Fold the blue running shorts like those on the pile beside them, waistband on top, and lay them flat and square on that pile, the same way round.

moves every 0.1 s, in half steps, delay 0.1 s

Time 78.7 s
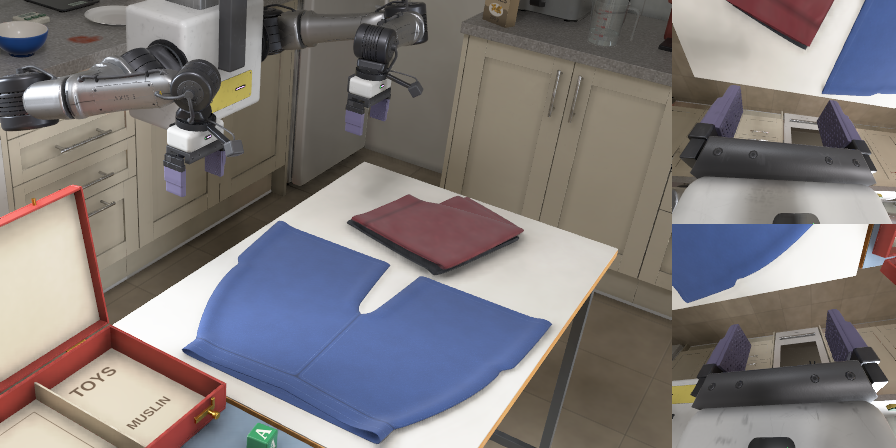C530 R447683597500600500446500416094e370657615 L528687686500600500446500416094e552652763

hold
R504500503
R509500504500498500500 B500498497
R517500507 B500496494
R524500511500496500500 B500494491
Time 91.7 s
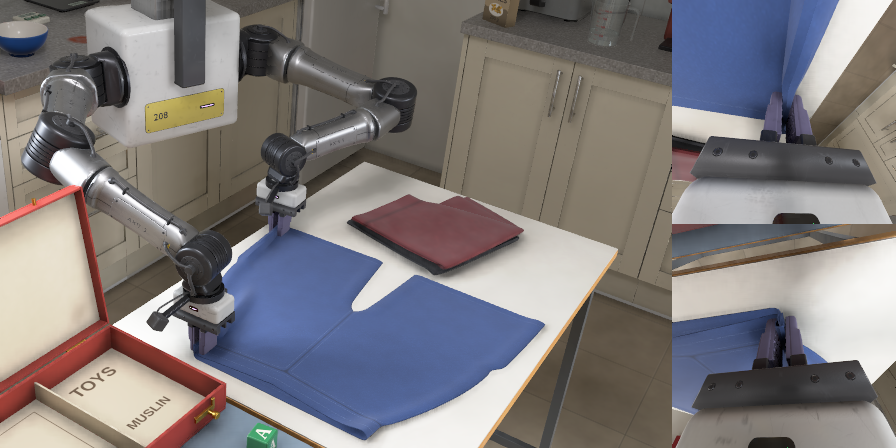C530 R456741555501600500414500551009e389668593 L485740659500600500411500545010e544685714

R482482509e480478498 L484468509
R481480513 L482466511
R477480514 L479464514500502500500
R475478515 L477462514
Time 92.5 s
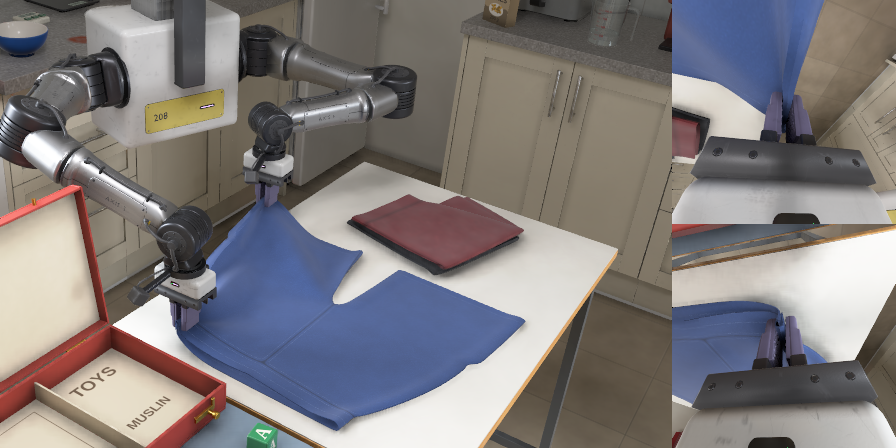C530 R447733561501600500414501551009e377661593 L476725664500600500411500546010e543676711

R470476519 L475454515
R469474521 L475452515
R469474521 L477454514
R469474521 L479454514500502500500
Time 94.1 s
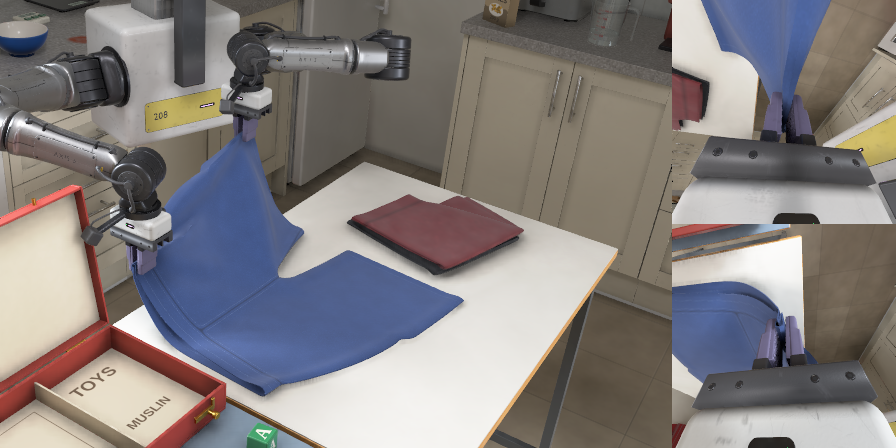C530 R427714574501600500414501551009e350654597 L464692672500600500413500549010e537655706

R493490503 L503482496
R496490501 L507482497
R500490500 L507484495
L507488495
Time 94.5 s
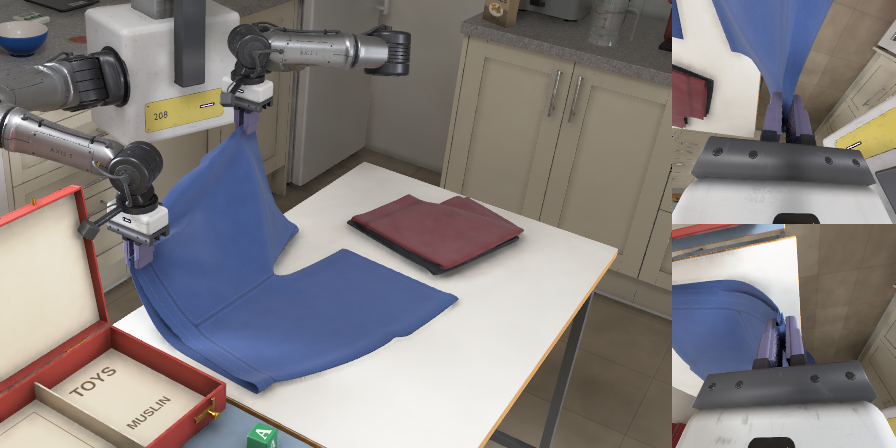C530 R426712575500600500414500551009e348654598 L464688671500600500413500550010e537653707

R502496498 L505494497
hold
hold
hold
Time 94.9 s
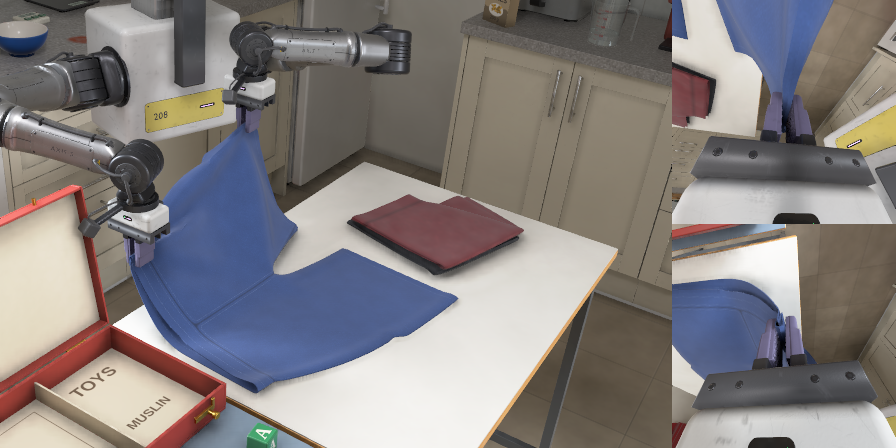C530 R426711574500600500414500551009e348654598 L465687671500600500413500549010e537652707

hold
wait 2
R491500506 L491498506
R482498511 L481496513
R477498514 L475494515500502500500
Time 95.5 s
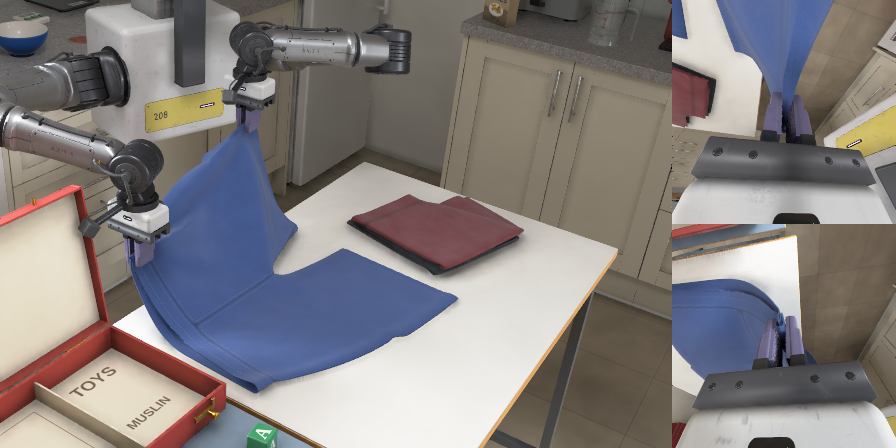C530 R426711575500600500414500551009e348654598 L465687671500600500413500549010e537652707

R477498514 L475492515
R479496514 L479490514
R481496513 L481490513
R484496511 L486490509500502502500
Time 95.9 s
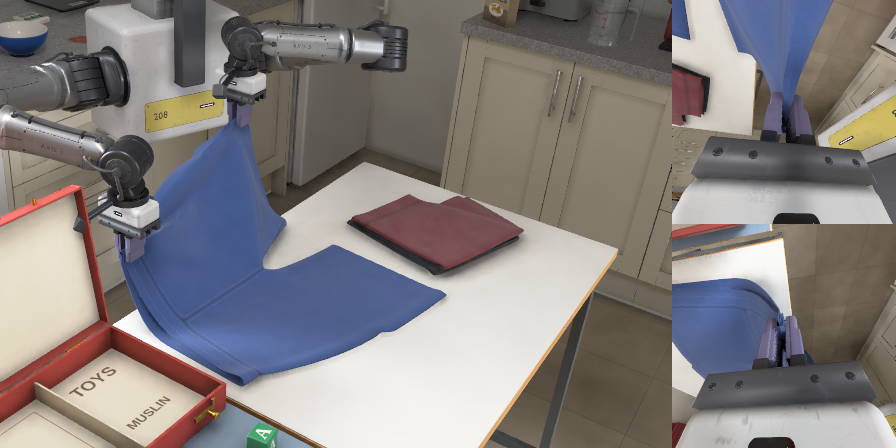C530 R421711578500600500414500551009e342655599 L460686674500600500414500550010e535650705

R486496508 L489490506
R493494503 L498488502500502500500
R500494500 L505488497
R509494494 L518486489
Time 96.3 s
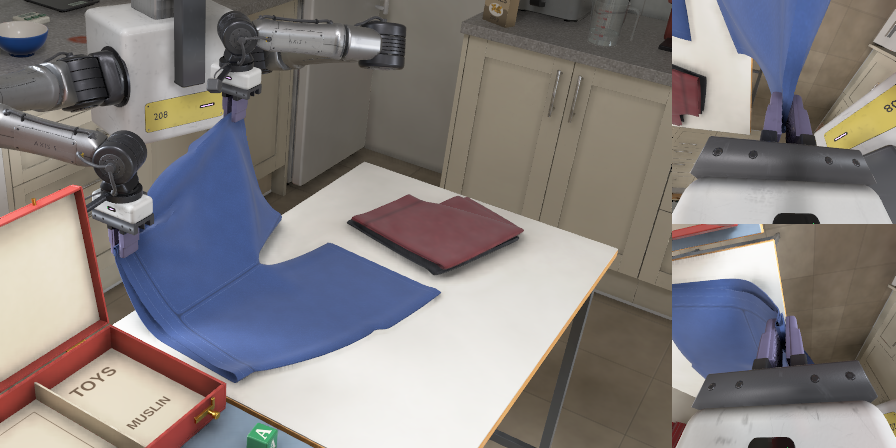C530 R418710579500600500414500551009e340655600 L458684675500600500414500551010e533648704

R516494491 L530486481500502500500
R523494486 L542484474
R526492483e530484494 L549484469
R526492483 L551484467
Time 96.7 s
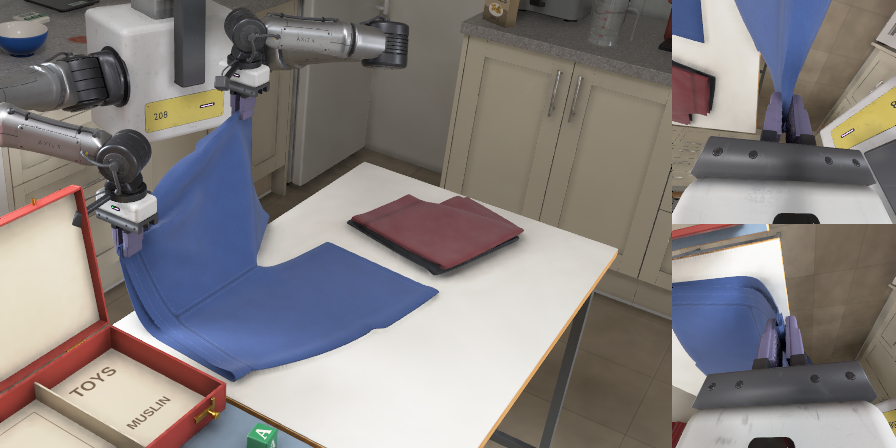C530 R421709578500600500414500551009e343654599 L463681672500600500415500552010e536648707

R526492483 L554486466498502500500
R528494481500502500500 L556488464e514496523
R532494480 L560488463e512476531
R533494478 L561488461e509478526
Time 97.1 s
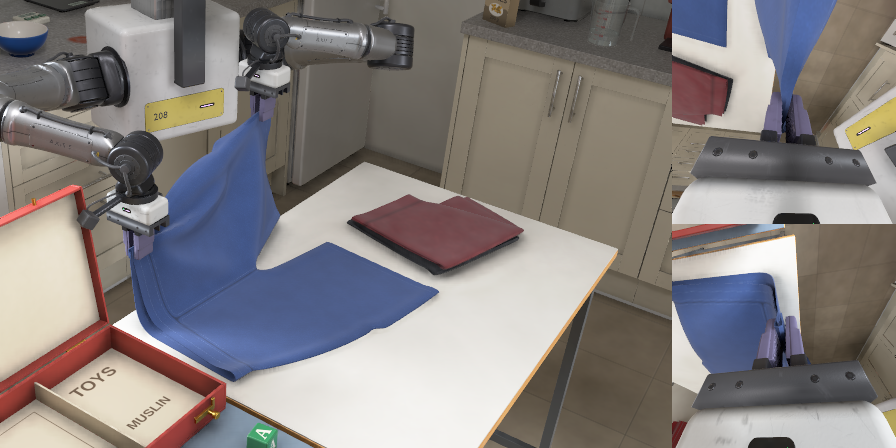C530 R427707574500600500414500551009e349652598 L474678665500600500415500553010e539650711

R532496480500502500500 L563490461500502500500e509494518
R531498479 L560496463
R531498479 L558498464
R528500481498502500500 L556500466
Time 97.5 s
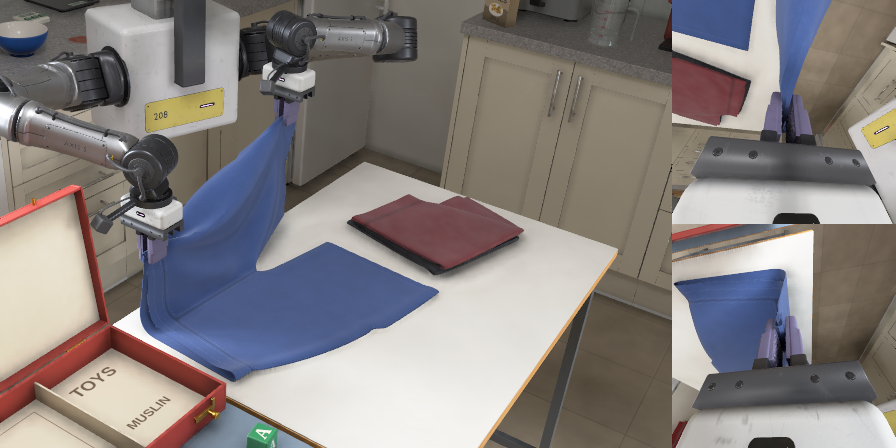C530 R433707570500600501415500552009e356651596 L486676657499600500416499554010e541648715

R528500483 L551502467500502498500e501492506
R523502484 L549504469e500482510
R523502484 L547506470e500488508
R521504486 L544508472498500500500
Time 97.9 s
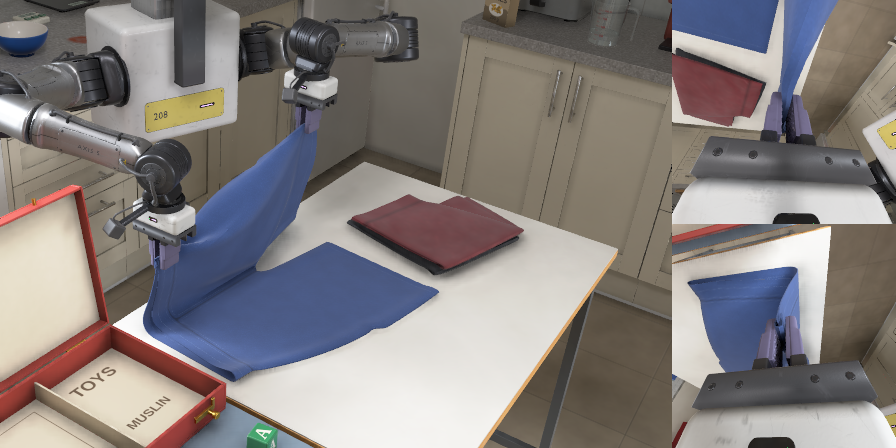C530 R439707566500600500415500553009e363651595 L497677650500600501416499555010e542647716

R521504486500502500500 L540508475
R519504487 L535508478
R516504489 L530508481500502500500
hold
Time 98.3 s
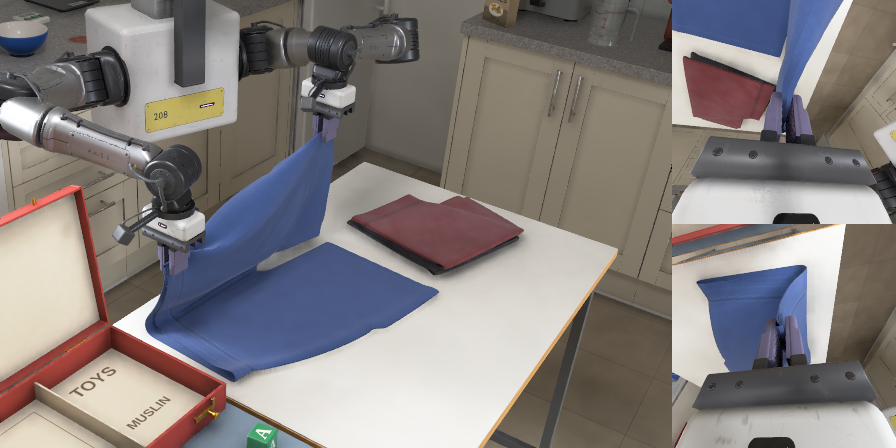C530 R443708563500600500416500554009e368651595 L505678645500600500417500555010e542649716

L505502497
hold
hold
hold
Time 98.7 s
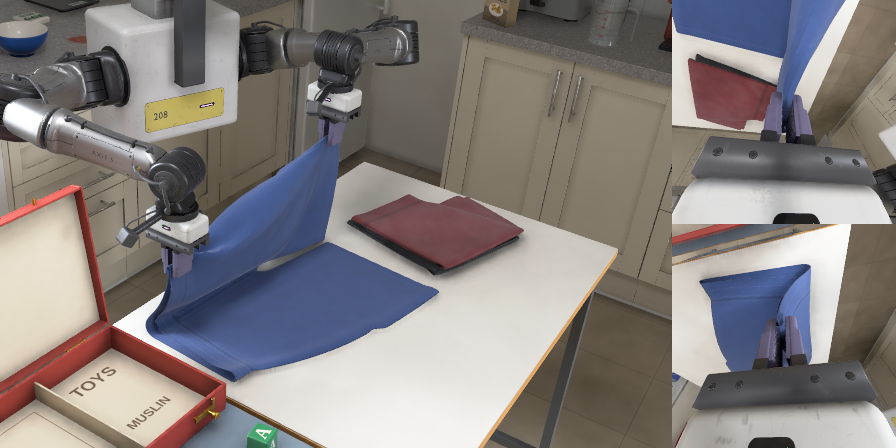C530 R444708563500600500416500554009e369651595 L508679644500600500417499556010e542649716

hold
hold
hold
hold
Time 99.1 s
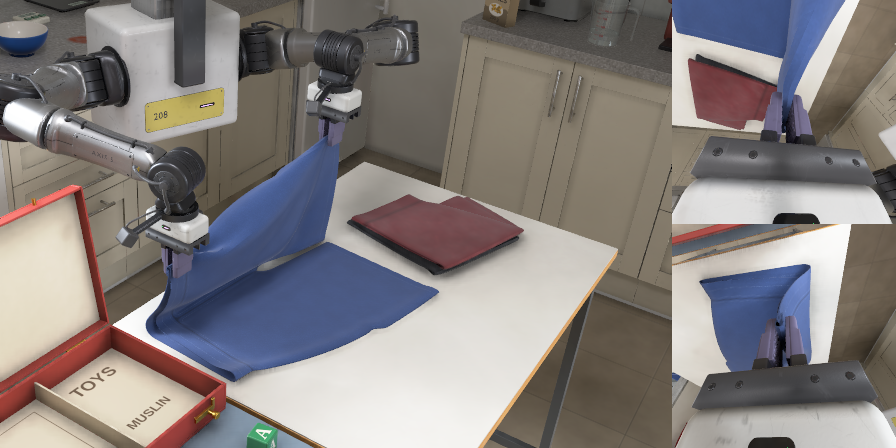C530 R444708563500600500416500554009e369651595 L508679644500600500417499556010e542649716

hold
hold
hold
hold
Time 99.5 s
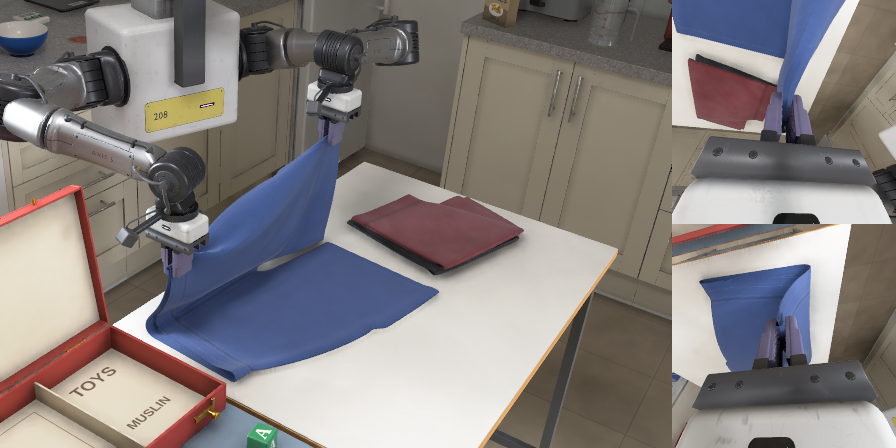C530 R444708563500600500416500554009e369651595 L508679644500600500417499556010e542649716

hold
hold
hold
hold
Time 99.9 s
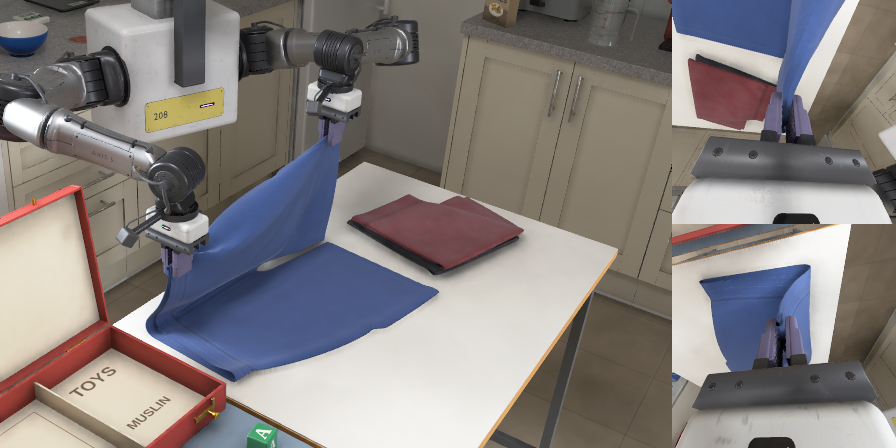C530 R444708563500600500416500554009e369651595 L508679644500600500417499556010e542649716

hold
hold
R502500498 L502500498
R507502495 L510502492498500498500
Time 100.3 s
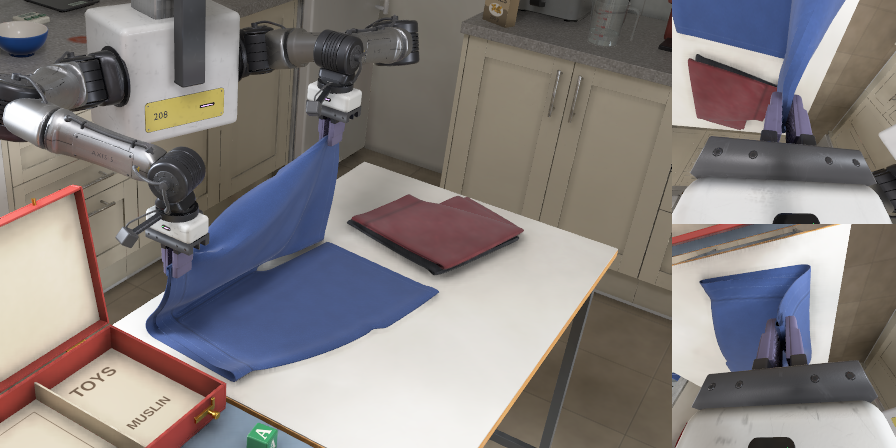C530 R444708563500600500416500554009e369651595 L508679644500600500417499556010e542649716

R512504490 L519504485
R517506487 L528508481
R521508486500502500500 L531512478498500498500
R522510484 L533516476
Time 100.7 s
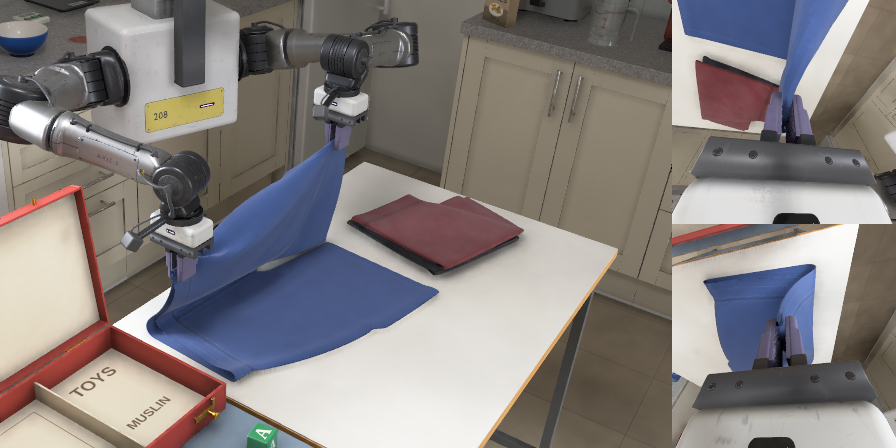C530 R447709561500600500416500554009e372652594 L512680641501600500417501556010e542650715

R522512484 L536518474498502498500
R522514482 L540522471498502498500
R524514482498502500500 L543524470e496508491
R526516481e536506501 L545530468497502495500
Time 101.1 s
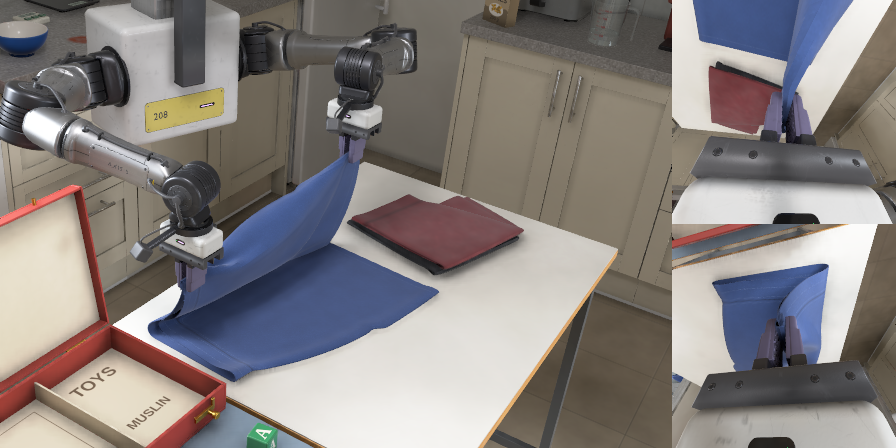C530 R451712557500600500416500555009e378654594 L519684635502600499418502557010e541653713

R526518481498502498500 L547534466
R526522481 L550542465497502495500
R524526480499502496500 L550548463497500495500
R522528482497502495500 L550552465495500495500
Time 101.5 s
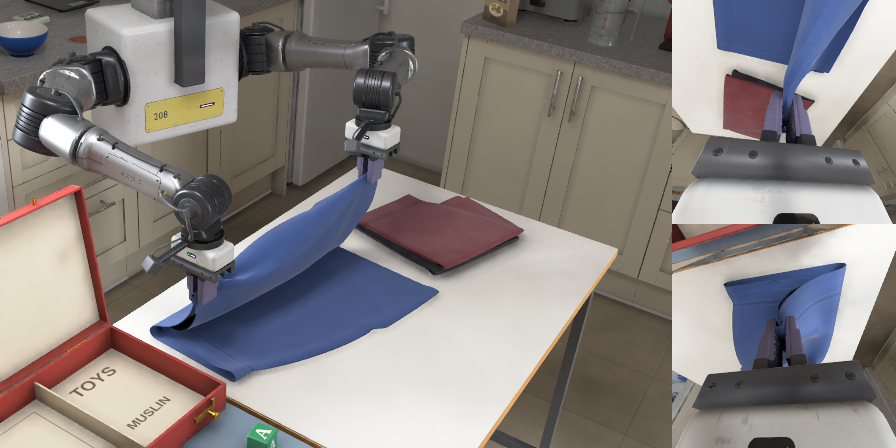C530 R457716554501600500417501556009e385656594 L529692628505600497419505558010e540656710

R522526482 L547554466495502495500
R522528484496502497500 L545556468497502495500
R520528483 L543558468497502495500
R518530483498502498500 L539558469497502495500
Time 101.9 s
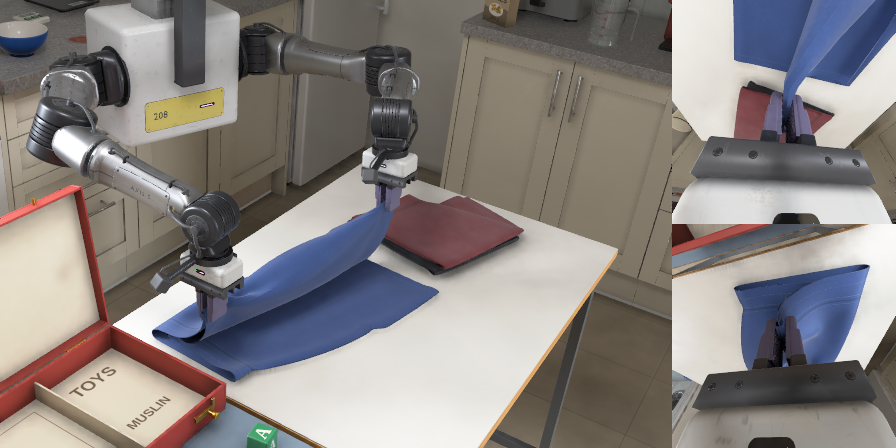C530 R461722550503600498418504557009e391661594 L539703621507600495419509559010e539663706

R515530485499502496500 L536558472497502493500
R515532487 L531560476497500493500e486526479
R513528488496502497500 L527558479497500495500e487522483
R510526490 L522556484496502497500
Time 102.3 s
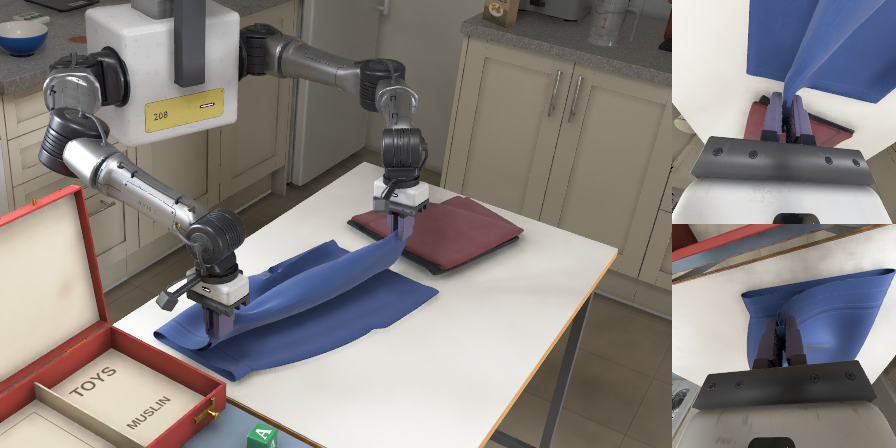C530 R464728547505600497419506558009e395666594 L546716616511599493420513559010e536669701

R508524491498500498500 L519554485496502497500
R505526493 L517554487
R505522495498502498500 L513552488499500496500
R503520494 L508546491
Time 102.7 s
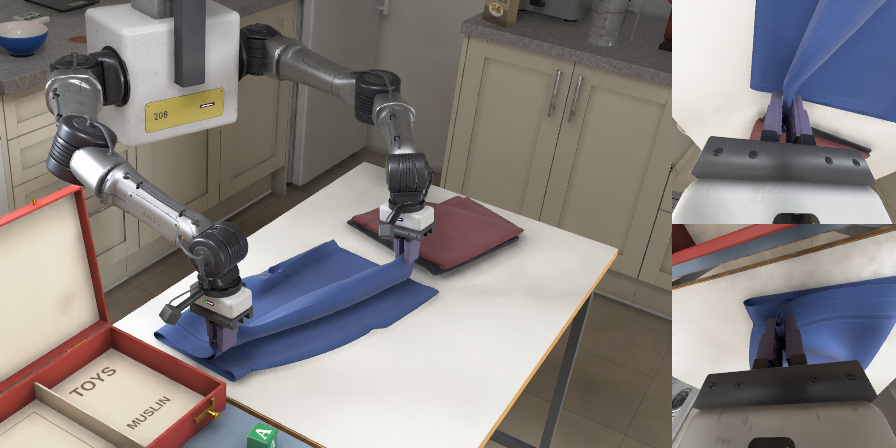C530 R466733546507600496419508558009e398670595 L549727613512599492421515560010e533675698

R503518494 L509544494498502498500
R503514496 L507538495498502498500
R502512498 L505534495
R500508498 L501520496
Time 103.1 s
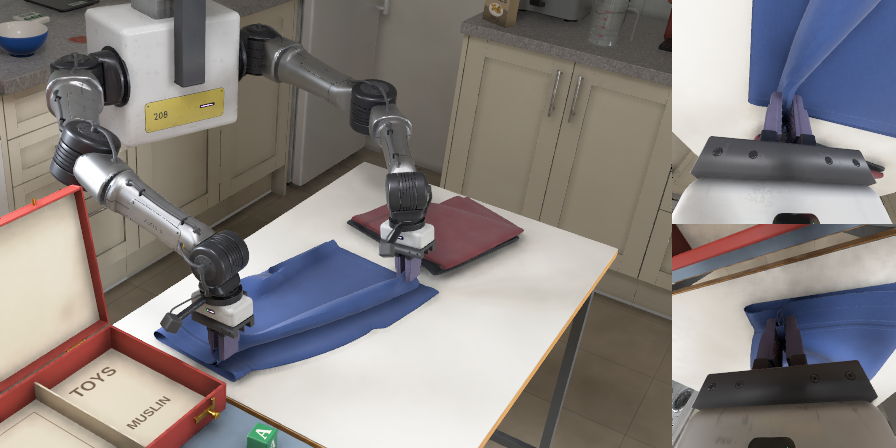C530 R467736545507600495420508559009e400672595 L551735612514599491422517561010e531680696

hold
R500500500
hold
hold
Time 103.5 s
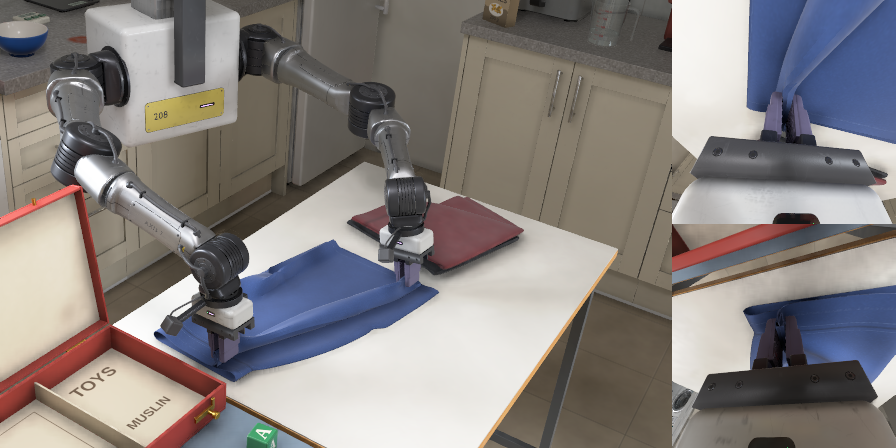C530 R467737545507600495420508559009e400673595 L551737611515598491422517561010e531682696

R500500498500502498517 L502500500500500500516
R503500496500502498524e504496503 L504500499498500500523
R505500497498500498500 L507500497498500498500
R507498497498500500523 L507500497500500498529
R507500497498500500500 L507498497500500498500
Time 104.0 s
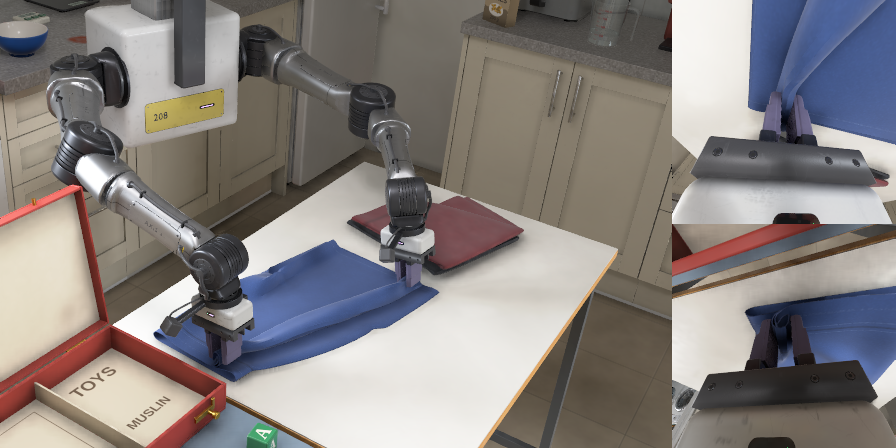C530 R467737544508600495420510560025e400672595 L552737611515598490422518560017e531682696

R507500495500500498512 L507500495498500500519
R507500495498500498500 L509500496498500498500
R509500494498500498500 L509500494499500496503
R511500494498500498500 L512498492497500495500
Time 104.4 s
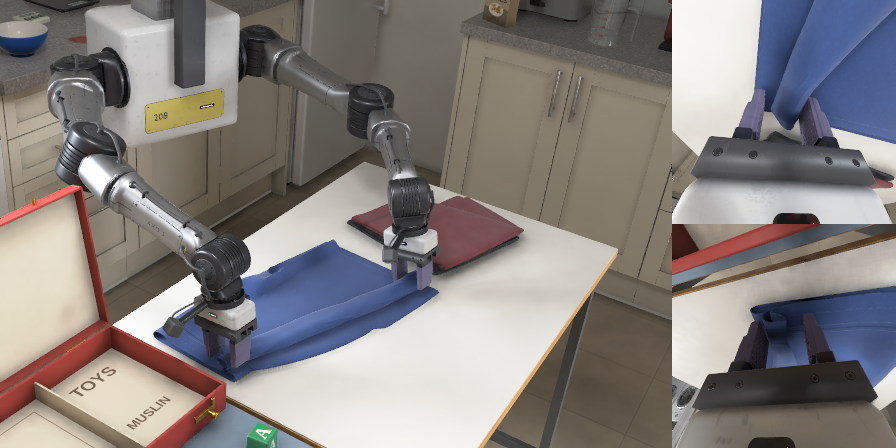C530 R468737543509599494421511560046e402673596 L553737610516598490423519560045e530682695

R512500492498500498503 L514496492497500495500
R514498492498500498500 L516496493497500495500
R514498492498500498500 L514496491497500495503
R514498491497500495500 L516496489497500495500
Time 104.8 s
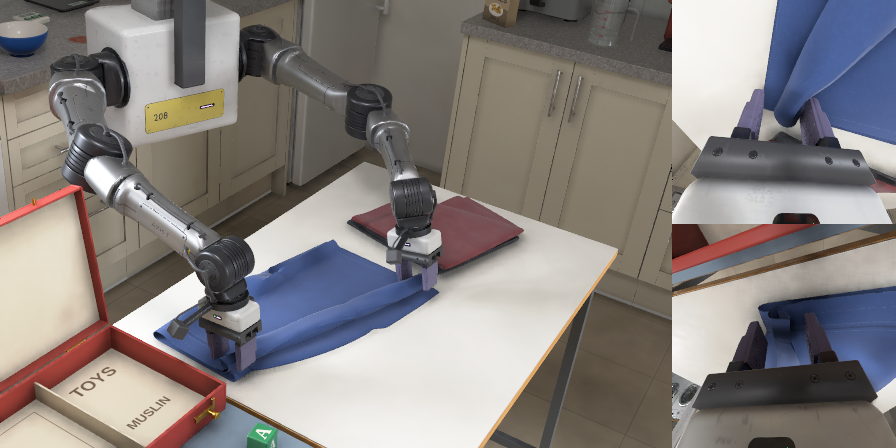C530 R471737542511599493421513560049e405674597 L556737609519597488423523560047e529682694

R516498489497500495500 L516496489495500495500
R517498487497500493500 L518496489495500493500
R518498489497500493500 L518496489495500493500
R518496489495500495500 L519496487495500493500
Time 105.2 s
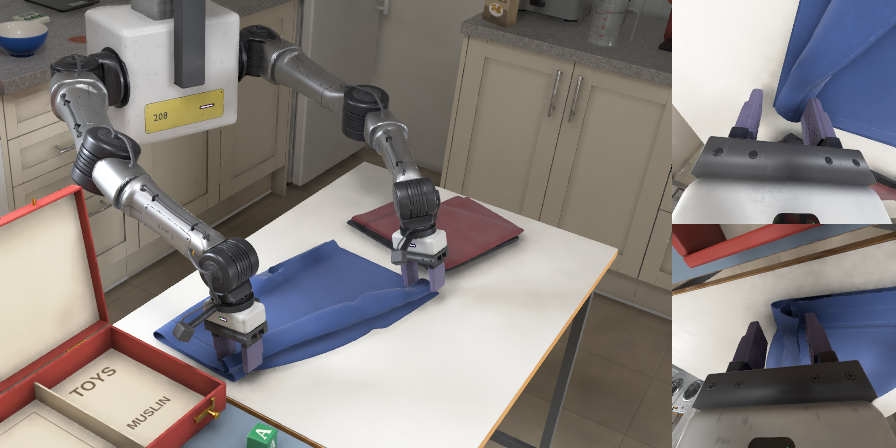C530 R474736540514599491421516559049e408676598 L559736607523596485424527559050e527682692

R518494489495500495500 L517494487495500493500
R516492489495500493500 L516492489495500493500
R514490491495500493500 L514490491495500493500
R514486492495500493500 L514488492495500493500
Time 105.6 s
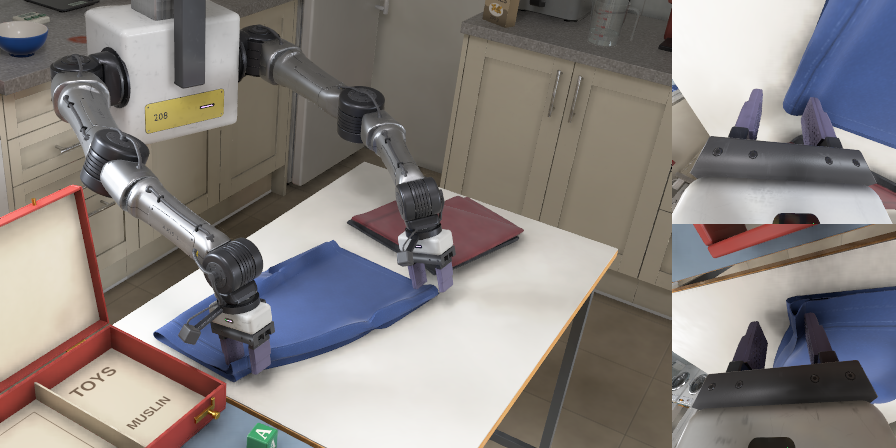C530 R478736538518598488422521559049e411677599 L563735604528594482426533558050e524682690

R514484492495500493500 L512484492496500491500
R513480494495500493500 L512480492495500493500
R511480494495500493500 L509482494497500493500
R507486497 L507488497
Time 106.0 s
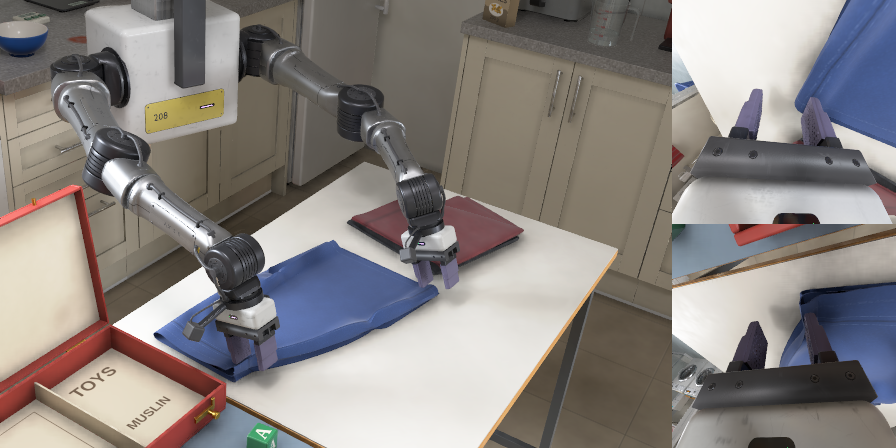C530 R480732536523596485423527558049e412676599 L565731603532592479428539557050e524681689

L502496498498500498500
hold
hold
R498496502500492502503 L499492504502500502500e502490500
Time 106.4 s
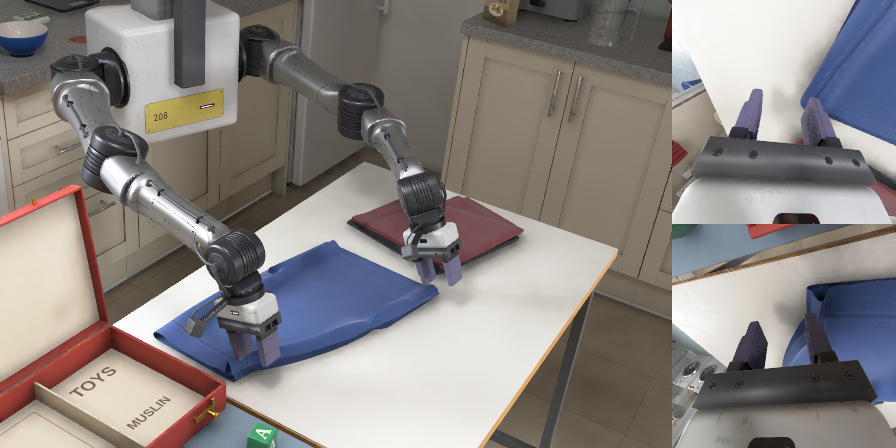C530 R481731536525596484424529558049e411675599 L566730602534591478428541557050e524681690

R495492503499486504504 L498484508502500502503e511482506
R495488505499480506500 L500476512502498502500
R495488507498478508505 L498476518503498505504
R494486509498476508500 L498472522503500507500
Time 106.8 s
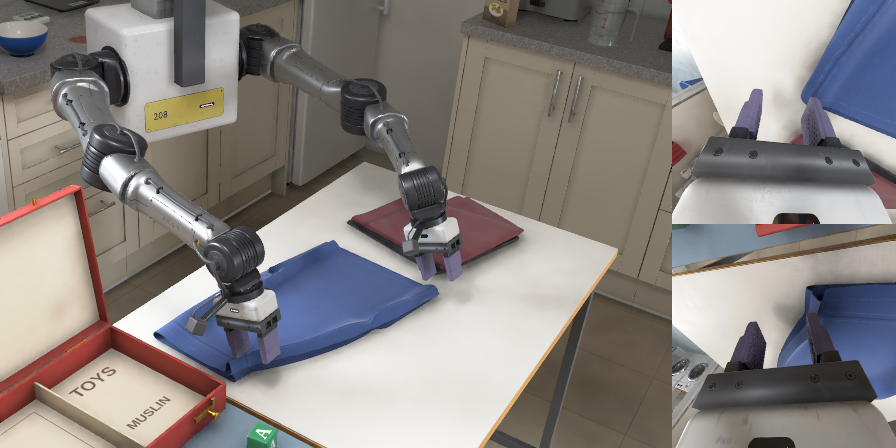C530 R480729536524596486419528551053e411674599 L566727603533592479428539557050e526678691

R492486511498476508500 L499470524503500507506
R492484511496472507500 L499468528503500505500
R490486510496470507504 L495468534505500505500
R488488510498470510500 L495466538505500507500
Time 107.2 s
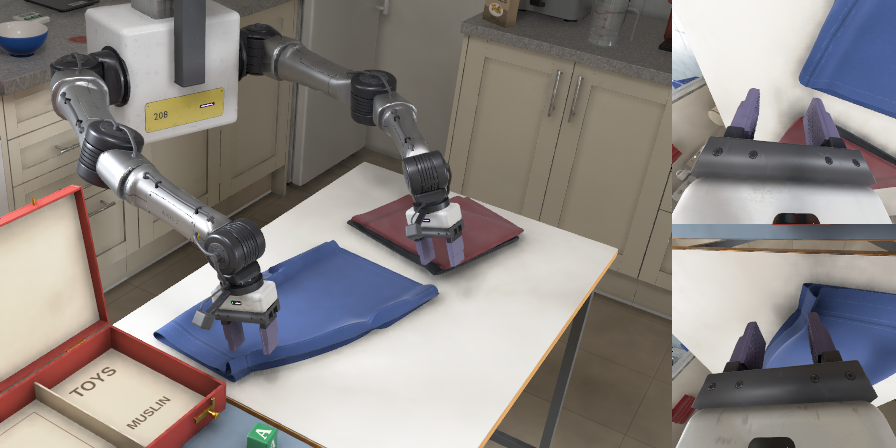C530 R479726538521597488409524535054e409672598 L566721608530594481426535557056e532674696

R488490510498468510500e494484499 L496466542503498507504
R488490510498466510500 L495466546503498507500
R486492509498466510503 L494466550505498507500
R486496511498466510500 L494466552504500509500
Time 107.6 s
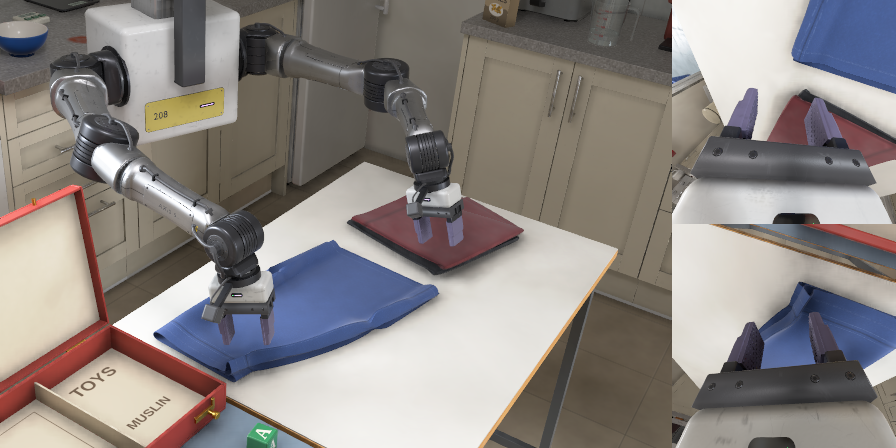C530 R477724540517598490402518513058e407669598 L565714617526595483424531557060e539669705

R484498511498464508500 L493468556506500509503e528476552
R484500511501464506500 L492466562506498509500e528472554
R484500511501464504500 L490468569506498509500
R484502511502464502500 L489468575506498509500
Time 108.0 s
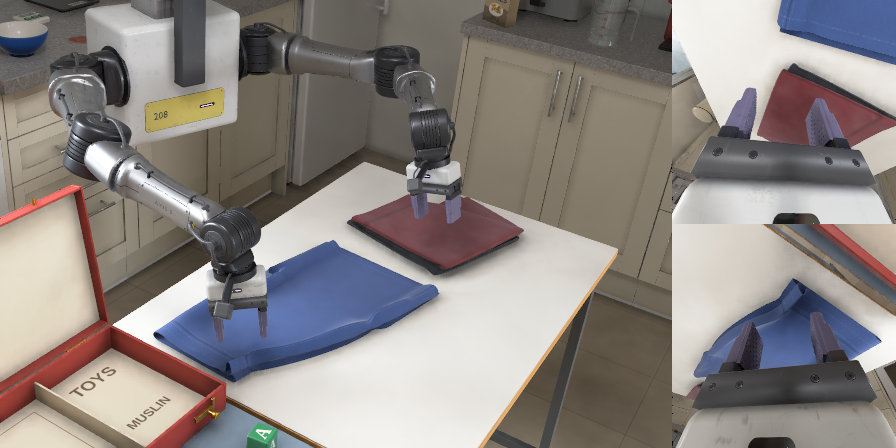C530 R473723543513599493402512488061e404668597 L563707628520597487422524558063e545664715

R484504511504464503504 L489470579506500509500
R483506513504464503500 L486468581506498509500
R483506513504464503500 L487470585506498509504
R482508511503466505500 L487472589506498509500e520484575
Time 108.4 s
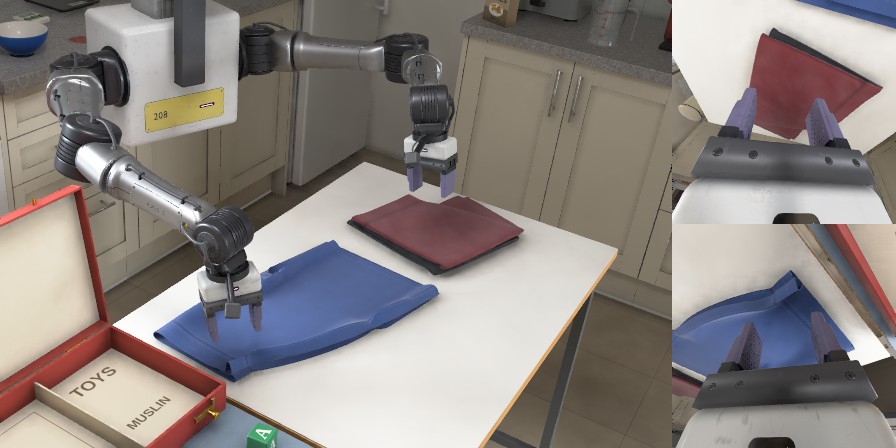C530 R470724545513599498408511463065e400669595 L561701644515598491420517558063e551661730

R482508511503466505500e486498499 L486472591506500509505
R484508511502468502500e484494497 L486474591506500509500
R482508511502470502500 L487476589504498509500
R482510509502472502503 L485480587504498509500
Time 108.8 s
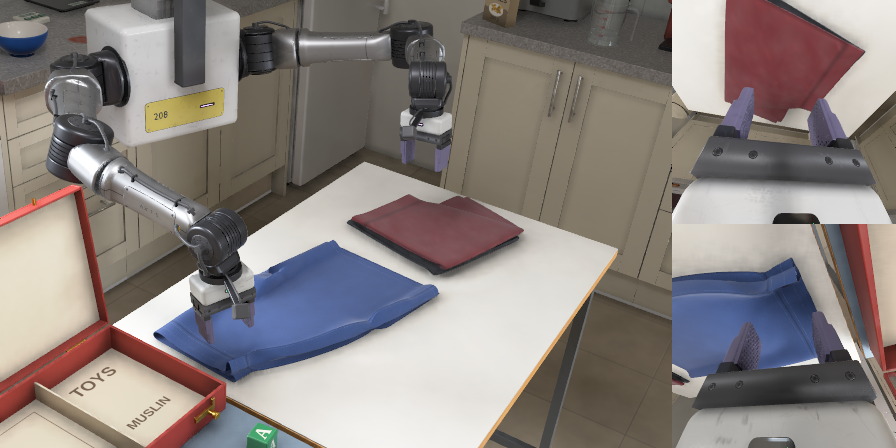C530 R467725547510599503419510442065e397668595 L558695662509599495419510558068e555659746

R484512509504472503500 L485480585504498509500
R486512509504474503500 L488480581505500507500
R486512508502476502500 L489482575505500507503
R487510506502480502500 L488486569505500505500
